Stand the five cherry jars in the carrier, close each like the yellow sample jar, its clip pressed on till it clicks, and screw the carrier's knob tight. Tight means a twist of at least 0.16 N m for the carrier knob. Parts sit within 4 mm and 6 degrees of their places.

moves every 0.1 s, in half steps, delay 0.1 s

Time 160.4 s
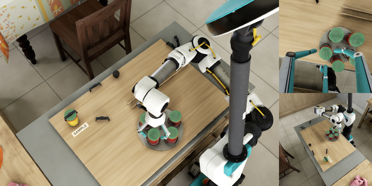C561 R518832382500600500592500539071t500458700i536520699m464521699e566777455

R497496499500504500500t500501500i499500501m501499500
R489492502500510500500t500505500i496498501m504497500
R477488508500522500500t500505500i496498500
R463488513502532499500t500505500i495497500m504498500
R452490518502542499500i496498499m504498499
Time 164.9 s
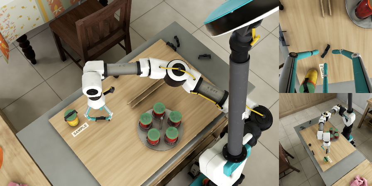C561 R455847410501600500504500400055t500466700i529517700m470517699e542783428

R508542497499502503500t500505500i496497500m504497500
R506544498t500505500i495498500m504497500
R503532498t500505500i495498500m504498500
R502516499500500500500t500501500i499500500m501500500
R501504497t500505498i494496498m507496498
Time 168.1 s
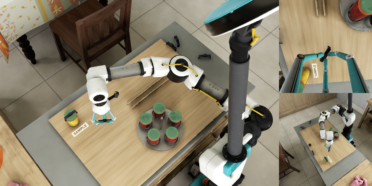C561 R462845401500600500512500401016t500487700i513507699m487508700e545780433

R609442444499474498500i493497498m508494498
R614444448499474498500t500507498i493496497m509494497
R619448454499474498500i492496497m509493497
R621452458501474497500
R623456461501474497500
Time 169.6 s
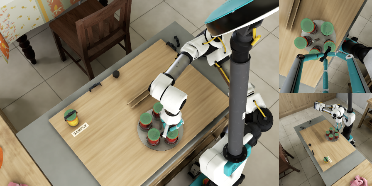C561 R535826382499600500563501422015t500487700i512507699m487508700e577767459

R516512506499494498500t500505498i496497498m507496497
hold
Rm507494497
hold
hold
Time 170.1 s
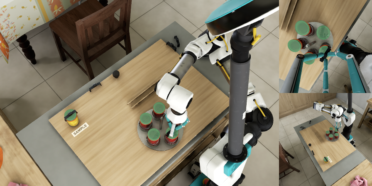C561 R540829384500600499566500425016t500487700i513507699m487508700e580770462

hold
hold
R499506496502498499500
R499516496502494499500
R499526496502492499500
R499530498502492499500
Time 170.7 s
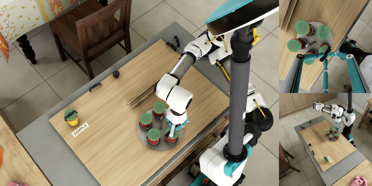C561 R540830384500600500567500426016t500487700i513507699m487508700e580770462

R499530498
R499526498
R499516496
hold
hold
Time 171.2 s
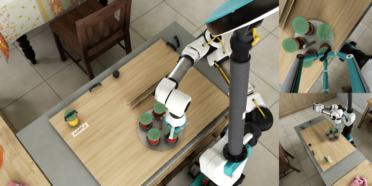C561 R540836384501600501569500428016t500487700i513507699m487508700e578773462

R501500497
hold
hold
hold
hold
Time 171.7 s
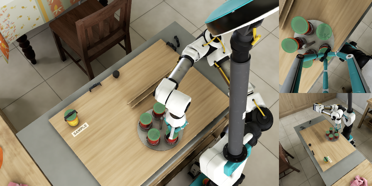C561 R540836384501600500569500428016t500487700i513507699m487508700e578774462

R498498497
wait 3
Rt500503499i498498499m504498499
Rt500499500i499500500m500499500
Ri501500500m499500500
Rt500498500i501501500m498500500
Rt500498500i502501500m498501500
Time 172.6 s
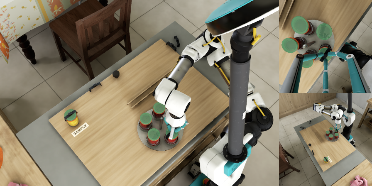C561 R540836384501600501569500428018t500486700i514508699m487508700e578774462

Rt500497500i502501500m497502500
Rt500494500i505503500m495503500
Ri503502500
hold
Rt500499500
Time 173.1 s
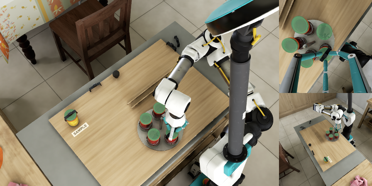C561 R540836384501600501569500428030t500479700i519511699m481511700e578774462

hold
R501496497
R501490497
R501482497
R499478498498500501500
R500476500
R500478500
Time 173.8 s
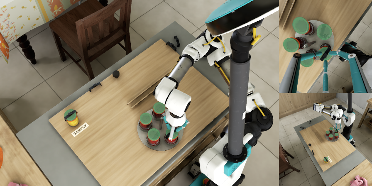C561 R540834384501600500570500428031t500478700i519511699m481512700e578773462

hold
hold
hold
hold
Rt500505500i496498501m505497500
hold
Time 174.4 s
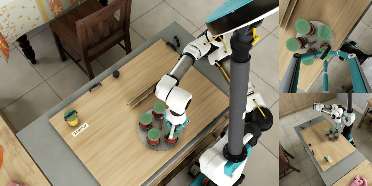C561 R540832384500600500569499428031t500478700i519511699m481512700e579772462

Rt500505500i496498500m505497500
Rt500505500i494497500m505497500
Rt500505500m505497500
Rt500505500i495497500m505497500
Rt500505500i495497500m505497500
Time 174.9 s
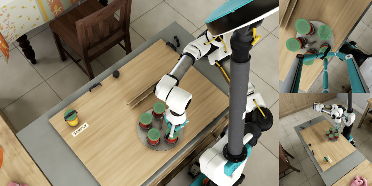C561 R540832384500600500569500428013t500487700i512507700m489507700e579772462

Rt500505500i495497500m505497500
Rt500505500i495497500m505497500
Rt500505500i495497500m504497500
R501502497t500505498i494496497m506496497
R501510497t500506497i492495496m508495496
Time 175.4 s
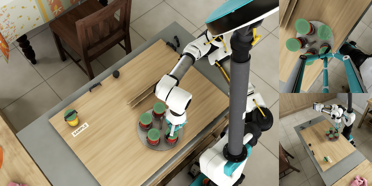C561 R540832384500600500569500428000t500494700i506503701m495503701e579772462

R501516497t500506498m508495497
R501522497m508495497
R501522497
R501522497
R501526497t500511496i486493495m513492495
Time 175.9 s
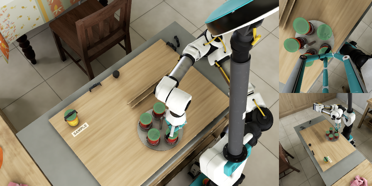C561 R540834384500600500569500428000t500494700i505503700m496502700e579773462

Rt500515494i480489491m519489491
Rt500516494m520489491
hold
R499522498
hold
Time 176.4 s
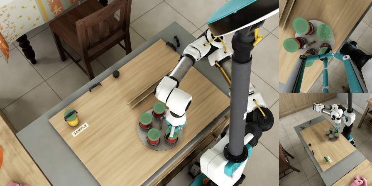C561 R540835384500600500569500428000t500495699i505502699m496502699e579774463

R499520498t500514495m519489492
R499510498t500504498i491495496m509495496
R499498498t500485500i510506500m489506500
R499484498t500472501i524514501m476514501
R501468497t500473501i524514501m475514501
R507460503501502502500i518510500m482510500
R510460515501504502500i506504500m494503500
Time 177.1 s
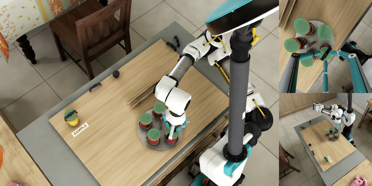C561 R539833384500600500569499428046t500469700i525514700m475514700e579773462

R521464546501510502500i501501500m499501500
R534468576500514500500
R547478603500518500500
R555490622502520499500e645516555
R558500630502522499500e662514548
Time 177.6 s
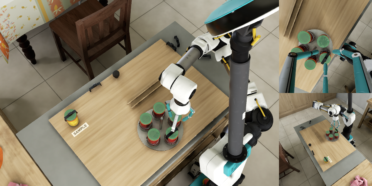C561 R544826395499600500564500423057t500465699i530517699m470518699e592772468

R559506631502522499500e663522538
R561512630502522499500e655540531
R558516630502522499500e647550522
R558520630502522499500e640554512
R560522629502522499500e632556503
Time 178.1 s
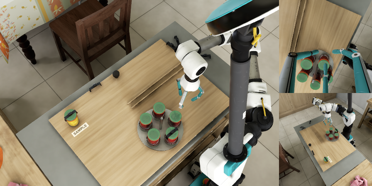C561 R557828423499600500551500414057t500465699i530517699m470518699e624778476

R560524629502522499500e624552494
R558526630502522499500e619548488
R558528630502524499500e610542481
R560530629502524499500
R558530630502522499500
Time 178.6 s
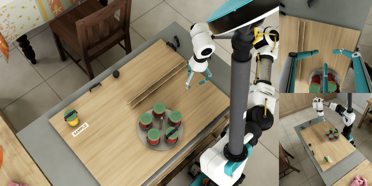C561 R569833450500600499537500407057t500465699i530517699m470518699e650788475

R558532630502522499500
R557532628502522499500
R558534627502522499500
R558536627503522501500
R557538625503522501500
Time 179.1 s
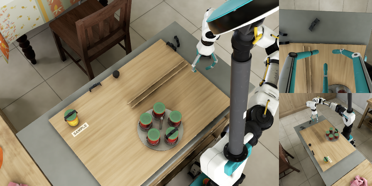C561 R581840478500600499522499402057t500465699i530517699m470518699e665795470

R554538620504522499500e529510486
R549536609503520498500
R540528584503516498500
R529522558502510499500
R514512532503506501500
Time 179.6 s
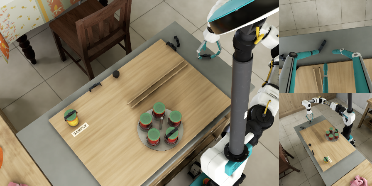C561 R592848502500600499507499400057t500465699i530517699m470518699e671797467

hold
hold
hold
hold
hold
hold
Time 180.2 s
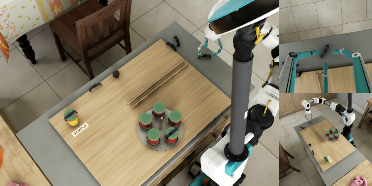C561 R594850506500600500504500400057t500465699i530517699m470518699e671798467

hold
hold
R499496496
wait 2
R499512498t500505500i496497500m504497500
R497528499t500510500i491495500m509495500
R497542502t500503499i495497499m505497499
R496542501t500500501i499500500m501500500
R499530498t500503501i498499501m502499501
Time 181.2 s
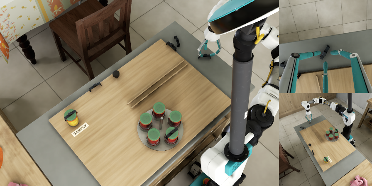C561 R593854506500600500504500400041t500473699i523513699m476514699e672799467

Rt500505499i495497499m505497499
R501504497t500502499i499499500m501499500
Rt500502500i498499500m502499500
Rt500507499i493496498m507496498
Rt500500501i499499500m501499500
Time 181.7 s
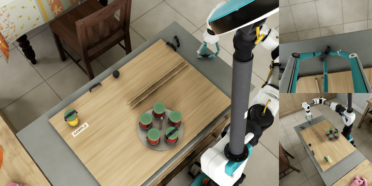C561 R593858507500600500504500400037t500475699i521512699m478512699e672800467

Ri502501501m498501501
Rt500496501
hold
Ri501501500
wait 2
Rt500505500i496498500m504498500
R501496497
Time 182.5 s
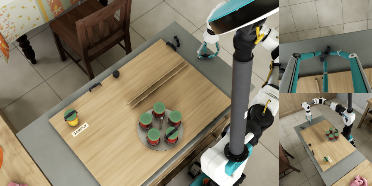C561 R593858507500600500504500400036t500475700i521512699m479512699e672800467

Rt500505500i496498500m504498500
Rt500505500i496498500m504498500
Rt500505500i496498500m504498500
R501498497t500505500i496497500m504497500
Rt500505500i496497500m504497500
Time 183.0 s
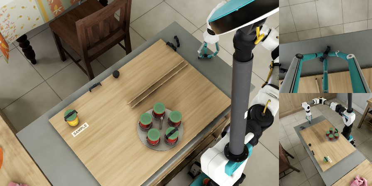C561 R593858507500600500504500400020t500484700i514509699m486508699e672800467

Rt500501500i496497500m500499500
Rt500504498i496497498m505497498
Rt500507497i493496497m509495497
Rt500506498i496498498m506497498
Rt500505499
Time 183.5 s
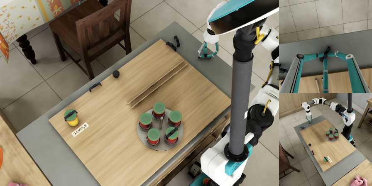C561 R593858507500600500504500400016t500486699i512508699m487508700e672800467

Ri495497498m505496498
Rt500504499
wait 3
Rt500505498m506496498
Ri495496498
hold
Ri494496498
hold
R501490497
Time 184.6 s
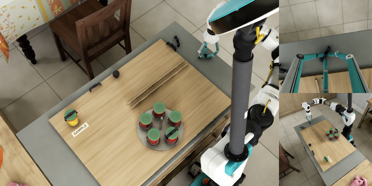C561 R593858507500600500504500400016t500486699i513508699m487508700e672800467

R501476497
R494460484500498500500
R482444462500492500500
R466436431500486500500
R454436403500482500500
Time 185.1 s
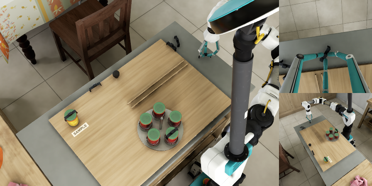C561 R592852503500600500507500400016t500486699i513508699m487508700e672799467

R448444386500478500500e476482511
R444450376500476500500e468480514
R444454374499476498500m507495497e461476517
R443456372497476499500t500506499i493496498
R443456372497476499500t500506498i493496497m508495497
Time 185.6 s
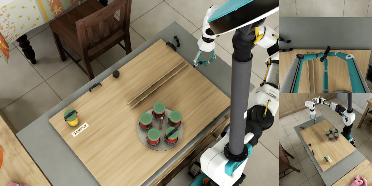C561 R581841480500600501522501403016t500486699i513507699m488507699e666795470

R442458370498476501500
R442460370498476501500
R442464370498476501500
R442466370499476498500e411466518
R441466369499476498500e402462515
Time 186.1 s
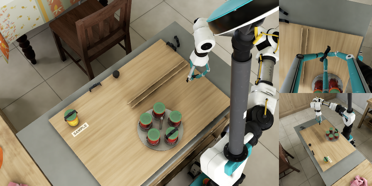C561 R568833454500600501539501408015t500486699i512508699m488507699e651789475

R441468369499476498500e396458510
R441472369498476501500
R441476369498476501500
R441480369498476501500
R442486370498476501500
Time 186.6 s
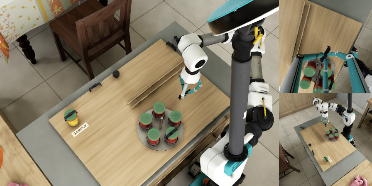C561 R556828428500600501554501416015t500486699i512508699m488507699e628780476

R447494377498478501500
R454504396498482501500e402478476
R466512424497486499500e433488482
R480514453e462498490
R492508477
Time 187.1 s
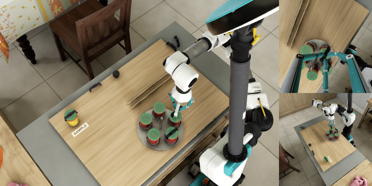C561 R546828407500600500565500424015t500486699i512508699m488507699e603773472

R498502489500498500500
hold
hold
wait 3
R499506496
R499516496
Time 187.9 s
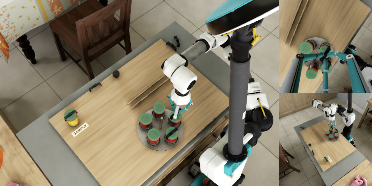C561 R545829405500600500566500425015t500486699i512508699m488507699e601772471

R499526496500498500500
R499530496
R498528497
R498524497
R499516496
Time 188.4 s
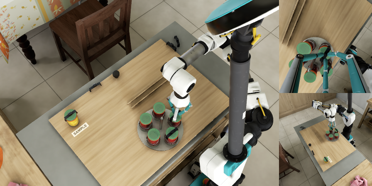C561 R545834405500600500567500426015t500486699i512508699m488507699e600775472

R501508497502498499500i494495498m508494497
hold
hold
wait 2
Rt500504499i495497498m505496498
Rt500501500i498499500m502498500
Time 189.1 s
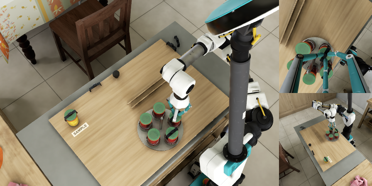C561 R545836405501600500567500426016t500486699i513507699m488507699e599776472

Rt500499500i501500500m499500500
Rt500499500i501501500m499501500
Rt500499500i502501500m498501500
Rt500498500i502501500m498501500
Rt500495500i504503500m495503500
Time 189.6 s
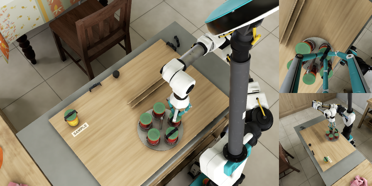C561 R545836405501600500567500426019t500484700i514508699m486508700e599776472

Rt500495500
hold
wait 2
R501496497
R501494497
R501486497
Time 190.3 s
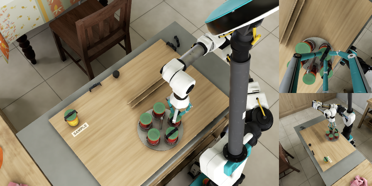C561 R545836405501600500567500426030t500478700i518511699m481511700e599776472

R499480498
R499476498499500503500
R498476501
R500482500
hold
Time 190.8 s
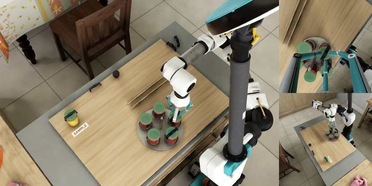C561 R545833405500600500567500426030t500478700i518511699m481511700e600775472

hold
hold
hold
Rt500505500i496498500m505497500
hold
Rt500505500i496498500m505497500
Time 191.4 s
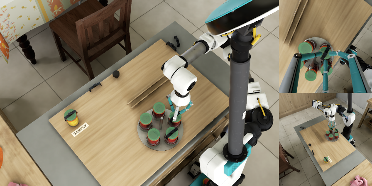C561 R545832405500600500567500426025t500481700i516510699m484509700e601774472

Rt500505500i496498500m505497500
Rt500505500i496498500m505497500
Rt500505500i496498500m505497500
Rt500505500i496497500m505497500
Rt500505500i496497500m505497500
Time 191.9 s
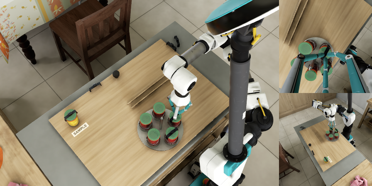C561 R545832405500600500567500426008t500490700i510506699m492505700e601774472

Rt500505500i496497500m505497500
Rt500505500i496498500
R499502498i496498500
R499508498t500503499i498499499m503498498
R501516497t500506497i494496497m508494496
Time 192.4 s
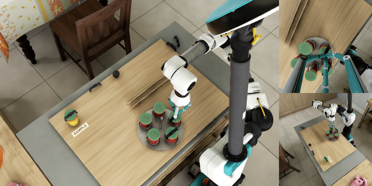C561 R545832405500600500567500426000t500495700i506504700m495504701e601774472

R501520497
R501522497t500506498m508495497
R499522496
R501524497t500508498i491495497m510494497
Rt500513495i485492494m516490493
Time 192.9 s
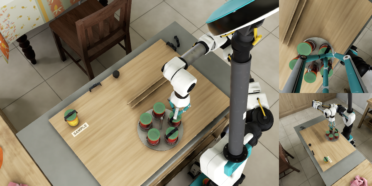C561 R545834405499600500567501426000t500495699i506503699m496503699e601776472

Rt500516494i482490492m519488491
hold
hold
R501508497t500511496i486492494m515490494
R501496497t500495499i501501498m499500498
R501482497t500476501i518511501m480510501
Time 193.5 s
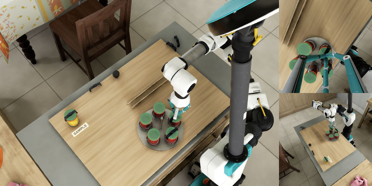C561 R545835405499600500567501426000t500496699i505503699m497503699e601776472

R500468500t500472501i524514501m474514501
R502462506500498500500t500479500
R502466521500494500500t500492500i509505500
R505476554500486500500
R506482585500478500500e572522521
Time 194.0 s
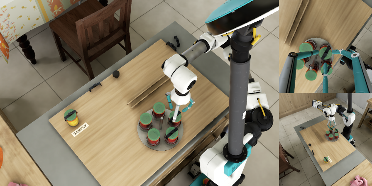C561 R545830407500600500568500427055t500466699i529517699m471517700e602775472

R511490613500472500500e595516520
R514498628500468500500e600518517
R514504635502466499500e596530518
R511510639502466499500e592522511
R511514639502466499500e584520506
